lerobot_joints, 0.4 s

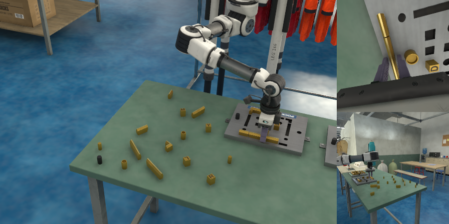R joints 24 97 -100 106 94 -79 -10, 670 228 34, 0 0 -100, -100 -1 0, 22. Torso joints 660. Base. Camera 1845 324 927, -76 -31 -57, -39 92 1
{"j1.pos": 24.3, "j2.pos": 96.5, "j3.pos": -99.8, "j4.pos": 106.4, "j5.pos": 93.7, "j6.pos": -78.8, "j7.pos": -9.6, "grip.pos": 20, "t1.pos": 659.8, "forward.pos": 0.0, "left.pos": 0.0, "turn_left.pos": 0.0}

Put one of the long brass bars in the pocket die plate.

{"j1.pos": 24.3, "j2.pos": 97.0, "j3.pos": -99.7, "j4.pos": 106.5, "j5.pos": 94.1, "j6.pos": -78.8, "j7.pos": -9.6, "grip.pos": 25, "t1.pos": 660.4, "forward.pos": -0.2, "left.pos": 0.0, "turn_left.pos": 0.0}
